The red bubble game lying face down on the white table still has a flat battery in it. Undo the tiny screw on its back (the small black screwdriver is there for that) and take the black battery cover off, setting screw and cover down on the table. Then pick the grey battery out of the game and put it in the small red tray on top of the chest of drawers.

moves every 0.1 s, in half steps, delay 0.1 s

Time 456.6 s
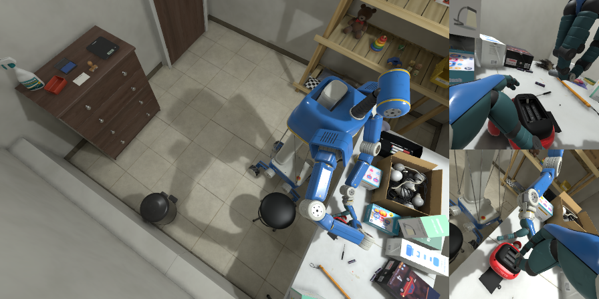C567 R690843267492599489560514579001t516537623i516560624m506545563e612772286 L700868273448553433421500561096t516531612i521376612m504376614e742820390

R500450503e502456499 L498450501e498454497
R500456503e503460500 L500456503e498456497
R500454500e503460500 L500456503e496456498
R500456503e503460500 L500456503e496456498
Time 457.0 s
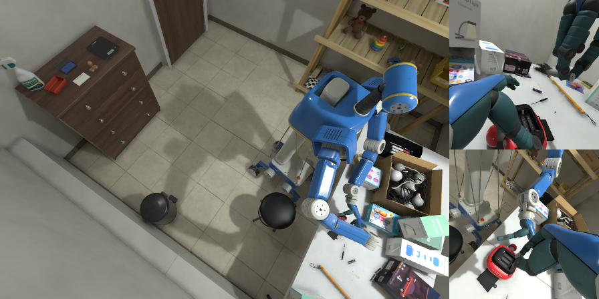C567 R690833267492599489560514579001t516537623i516560624m506545563e612763286 L700858273448553433421500561096t516531612i521376612m504376614e743811391

R500454503e503458500 L500454503e498456497
R501452504e502458499 L500450503e498454497
R500452503e503458500 L500452503e498454497
R500454503e503458500 L500454503e496454498
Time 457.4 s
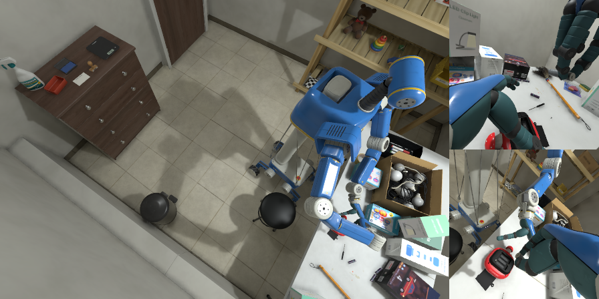C567 R690824267492599489560514579001t516537623i516560624m506545563e612754286 L700849273448553433421500561096t516531612i521376612m504376614e743802391

R500452503e502456499 L500452503e498454497
R501452504e502458499 L500452503e498454497
R501452504e502458499 L501452502e498456497
R500454503e503460500 L502456503e496456498
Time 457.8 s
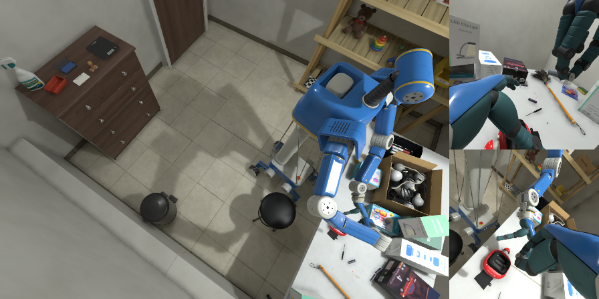C567 R690815267492599489560514579001t516537623i516560624m506545563e612745286 L699840273448553433421500561096t516531612i521376612m504376614e743793390

R500462503e504462499 L500462503e493456498
R500474503e504472499 L498474504e490464497
Rt500515495 L500486503e493480498
R500494503
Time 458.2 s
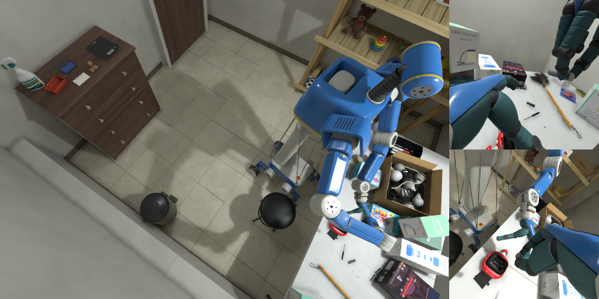C567 R690809267492599489559514579001t516537623i516560624m506545563e612737286 L699834273448553433421500561096t516531612i521376612m504376614e742785390

hold
hold
hold
hold
R510490507505508494500 L516476521500494500500e529496508
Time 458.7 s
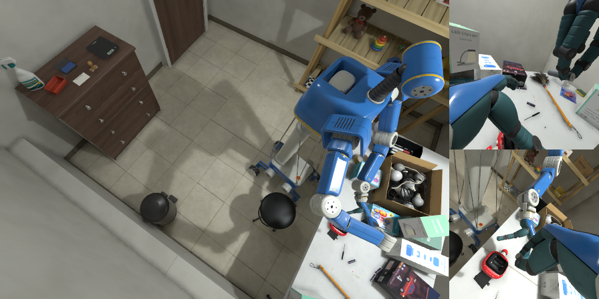C567 R690809267492599489560514579001t515537623i516560624m506545563e612737286 L700834273448553433421500561096t516531612i521376612m504376614e742784390

R521484511508514487500 L535458539499488498500e553496523
R528482514511520482500 L553444553500484497500
R532480516511522479500 L558436559500482497500
R533480517513524478500 L561430564500480497500e559500548
